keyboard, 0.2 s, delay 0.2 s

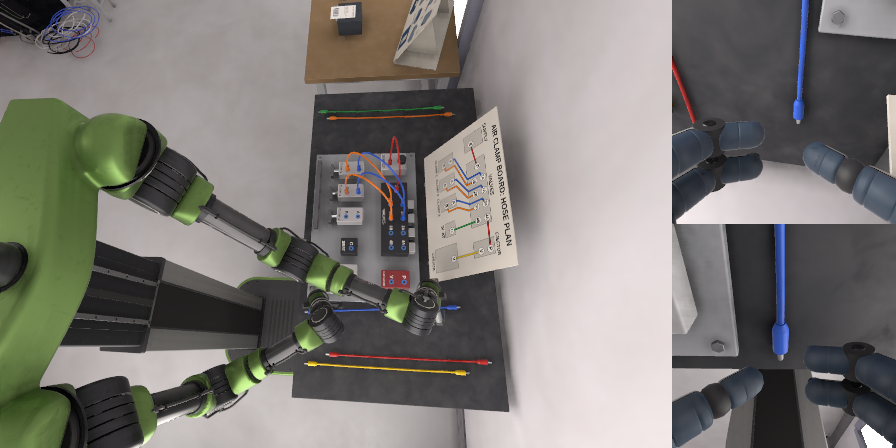R -207 1143 105, -31 95 -6, 12 -3 -99, 24, tips 0 -22 129, 12 20 130, -12 20 130. L 190 1074 109, 34 93 -13, 9 10 99, 24, tips 0 21 130, 12 -20 131, -12 -20 131. Base. Camera 2014, -11 94 33, 99 11 0

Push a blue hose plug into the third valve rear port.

-
